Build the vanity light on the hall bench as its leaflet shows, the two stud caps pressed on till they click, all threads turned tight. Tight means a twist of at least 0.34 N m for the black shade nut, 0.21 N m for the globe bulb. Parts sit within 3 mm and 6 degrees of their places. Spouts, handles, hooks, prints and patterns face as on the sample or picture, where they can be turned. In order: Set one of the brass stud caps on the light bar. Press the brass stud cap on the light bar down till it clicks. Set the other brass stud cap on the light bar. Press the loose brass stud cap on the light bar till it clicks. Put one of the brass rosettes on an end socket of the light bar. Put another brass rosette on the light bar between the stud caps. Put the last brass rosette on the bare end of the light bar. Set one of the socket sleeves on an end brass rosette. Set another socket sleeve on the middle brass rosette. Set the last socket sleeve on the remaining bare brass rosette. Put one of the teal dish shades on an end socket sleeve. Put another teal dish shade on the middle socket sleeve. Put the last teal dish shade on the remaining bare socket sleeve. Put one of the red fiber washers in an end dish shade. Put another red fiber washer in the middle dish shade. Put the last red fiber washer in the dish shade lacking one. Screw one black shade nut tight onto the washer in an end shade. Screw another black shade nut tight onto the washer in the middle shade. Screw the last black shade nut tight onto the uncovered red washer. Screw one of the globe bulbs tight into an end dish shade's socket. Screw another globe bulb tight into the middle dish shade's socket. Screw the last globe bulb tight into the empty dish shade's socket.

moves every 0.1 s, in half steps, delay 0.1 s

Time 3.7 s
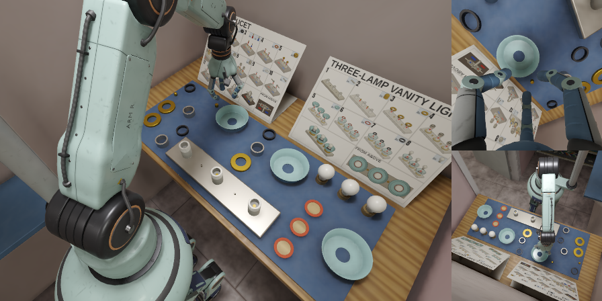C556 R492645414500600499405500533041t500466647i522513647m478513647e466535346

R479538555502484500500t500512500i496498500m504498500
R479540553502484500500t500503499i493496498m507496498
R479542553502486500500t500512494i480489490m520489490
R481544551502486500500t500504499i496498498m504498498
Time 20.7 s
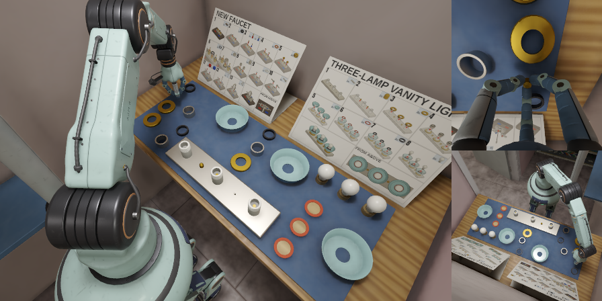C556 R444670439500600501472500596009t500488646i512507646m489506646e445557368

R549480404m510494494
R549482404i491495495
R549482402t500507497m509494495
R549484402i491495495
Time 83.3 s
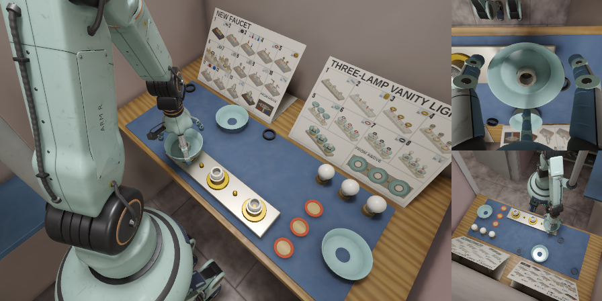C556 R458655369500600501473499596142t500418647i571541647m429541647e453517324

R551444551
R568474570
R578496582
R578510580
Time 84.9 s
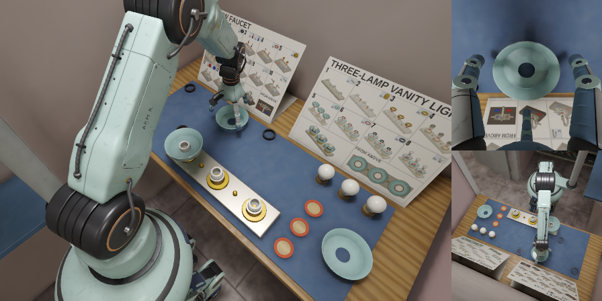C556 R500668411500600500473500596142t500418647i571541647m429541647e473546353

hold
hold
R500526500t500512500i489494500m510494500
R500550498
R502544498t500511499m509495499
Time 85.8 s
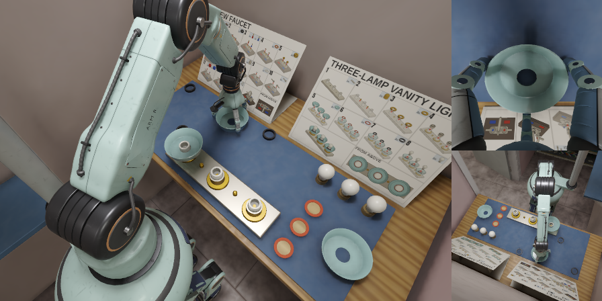C556 R500676410500600500473500596123t500429648i560534648m441534648e475550356

Rt500509501m510494501
hold
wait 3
R500482500t500513501i485491501m516490502
R498460496t500516502i481488502m519488502
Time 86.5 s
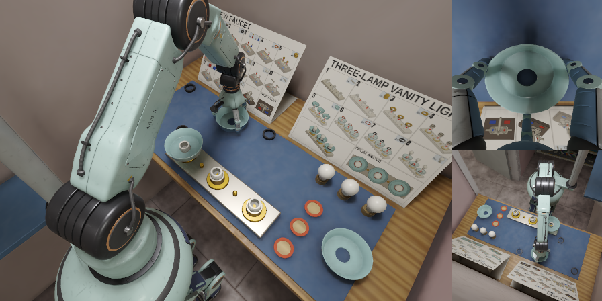C556 R500675410500600500473500596121t500430648i558534648m442534647e474550355

R497432486m520488502
R493414472m520487502
R491412449
R488426431
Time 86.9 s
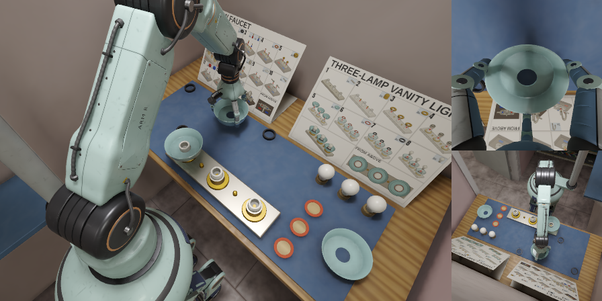C556 R499658404500600500473500596120t500430647i558534648m442534648e471537346

R484444415
R483460403
R481474397
R479484395
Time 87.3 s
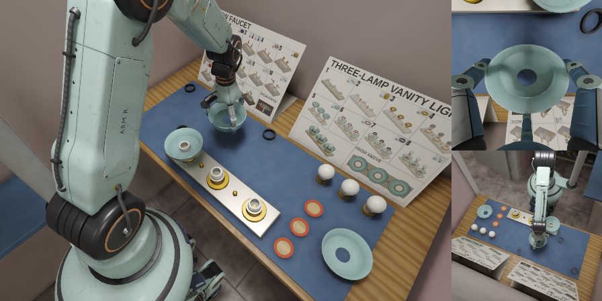C556 R495649384500600501473499596120t500430647i558534648m442534648e466524331

R479492395
R479494395
R479496395
R479498397
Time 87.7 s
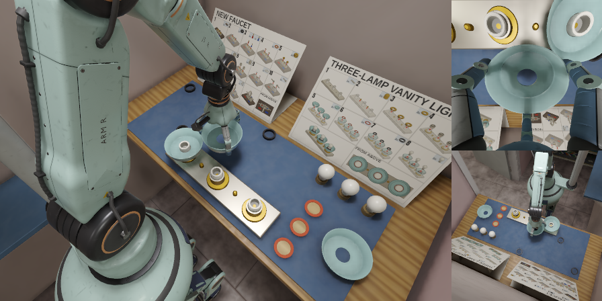C556 R490648362500600501473499596120t500430647i558534648m442534648e461516317

R481506399
R483516407
R487524437
R494528468m518486502
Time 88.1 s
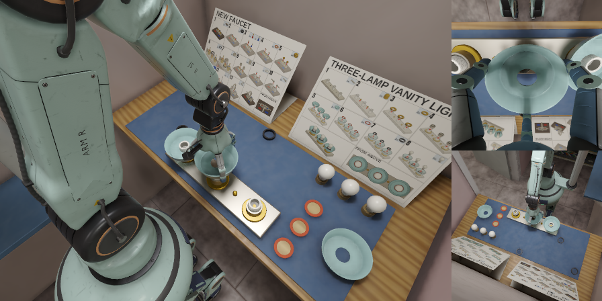C556 R487651343500600501473499596120t500430647i558534648m442534648e459513309

R499520488
hold
hold
Ri483488501
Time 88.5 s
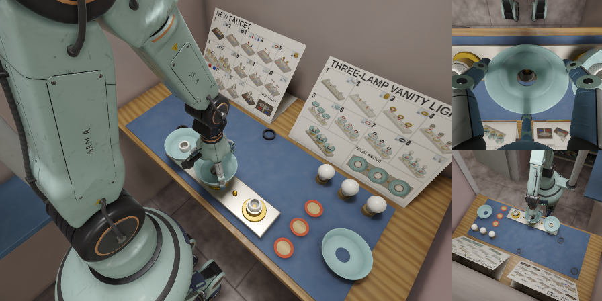C556 R486654341500600500473500596120t500430647i558534648m442533648e460514311

hold
hold
R498504502
R498510502
R500514502
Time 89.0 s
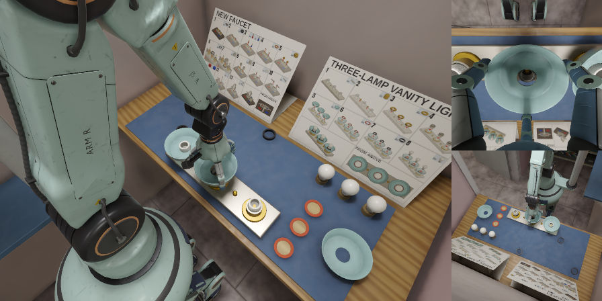C556 R486654341500600500472500596120t500430647i557533648m442533648e461514312

R500516500i484488502m518487502
R500520500
R500522500
R500518500
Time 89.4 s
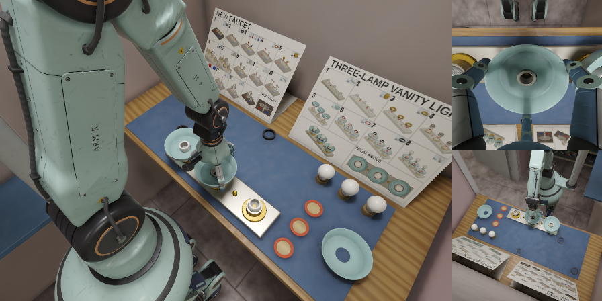C556 R486659342500600500472500596120t500430647i558533648m442533648e465516316

R500510500
R500504500
hold
hold
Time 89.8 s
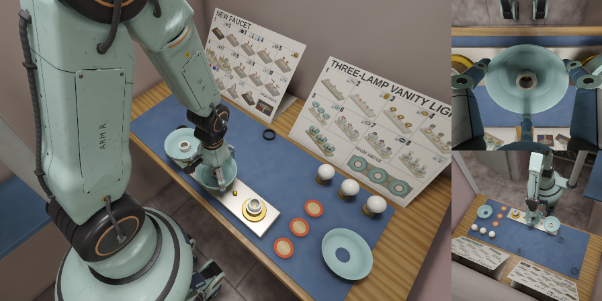C556 R486661342500600500473500596120t500430647i558533648m442533648e466517317

R500500500t500511502i488490502m514490502
Rt500504501i496497501m505497501
Rt500499500i501501500m499501500
Rt500497500i502502500m497502500
Rt500496500i504502501m496502501
Rt500489499i511506500m489506500
Rt500491499i510506499
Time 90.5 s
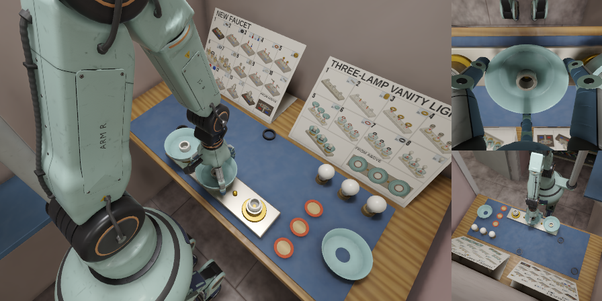C556 R486661342500600500473500596135t500423647i565537648m435538648e466517317

Rt500495500i506504499m494503499
hold
Rt500501500
R500496500
R500482500
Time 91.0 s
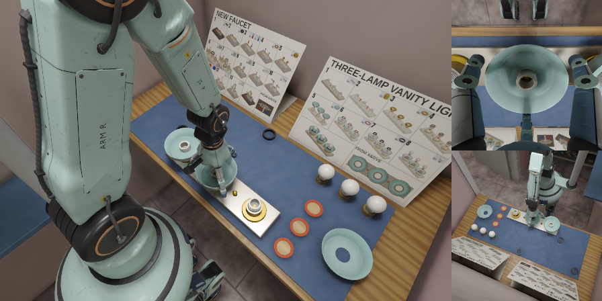C556 R486661342500600500473500596142t500418647i571541647m429541647e465517317

R502466498
R517446489i500500499
R535436476
R560452461
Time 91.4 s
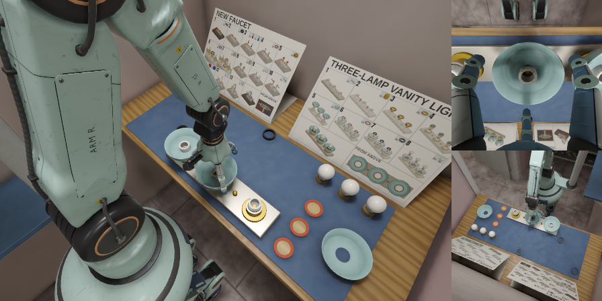C556 R489652340500600500473500596142t500418646i570541647m429541647e459512307

R577480450
R587498444500500500500
R591506443
R589512441
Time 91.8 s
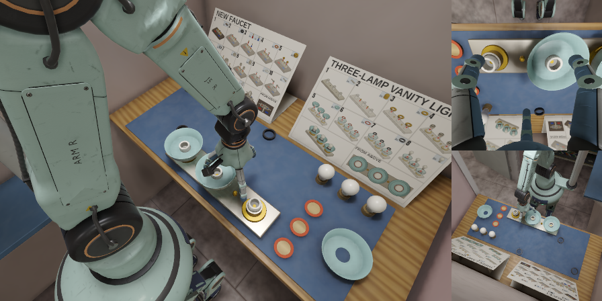C556 R505647329500600501473499596142t500418646i571541646m429541647e464513305

R587514440
R587514440
R589514443
R591516443
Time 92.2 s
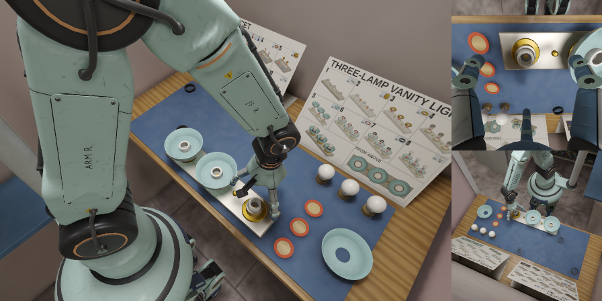C556 R524650316500600501472499596142t500418646i571541646m429541647e477517303

R589516443
R589516441
R587514440
R587514442
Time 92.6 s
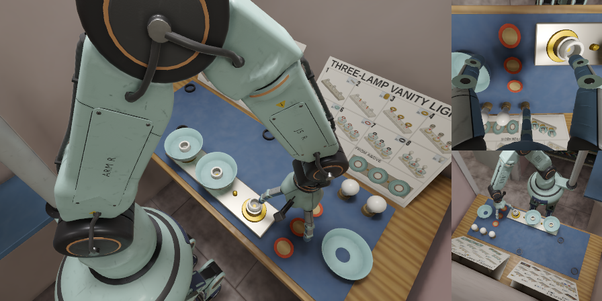C556 R543653303500600500472500596142t500418646i571541646m429541647e490524299

R587516442
R589522443
R585528444
R579538448
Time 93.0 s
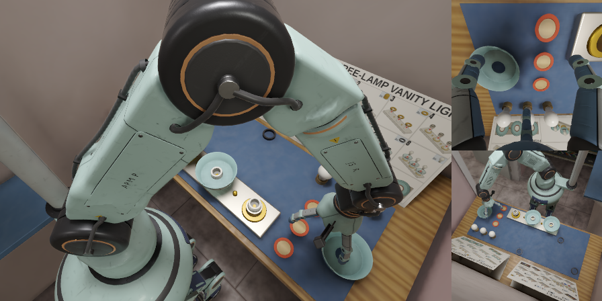C556 R562657291500600500472500596142t500418646i571541646m429541647e503534293

R569548454
R546548470
R521540487
R506522496
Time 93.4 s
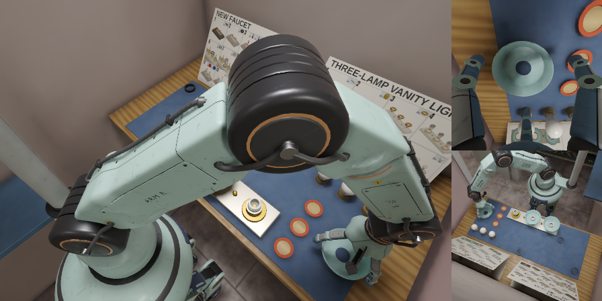C556 R574666282499600500472500596142t500418646i571541646m429541647e512544289

R502506500
R500502500500500500500
hold
hold
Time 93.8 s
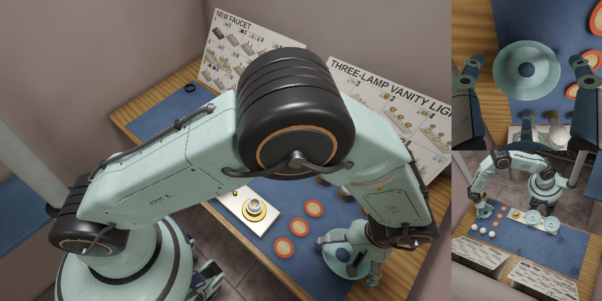C556 R575668282500600500472500596142t500418646i571541646m429541647e513545289

hold
R498524500t500512500i489493500m510495499
R496548498
R498542498t500511500i491495500m509495499
